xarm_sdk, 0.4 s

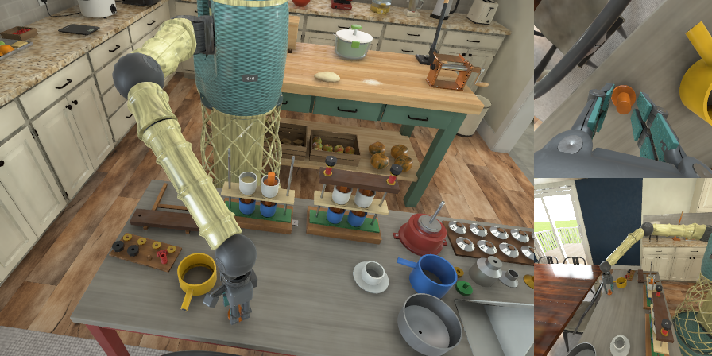R 959 -143 885, 0 1 -100, -97 -24 0, 40. Camera 1343 -193 1674, -73 19 -66, 19 98 7
arm.set_servo_cartesian([959.1, -143.4, 885.0, -179.9, 0.3, -76.3])
arm.set_gripper_position(306)

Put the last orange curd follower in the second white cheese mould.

arm.set_servo_cartesian([959.4, -143.8, 884.5, -179.9, 0.4, -76.8])
arm.set_gripper_position(116)
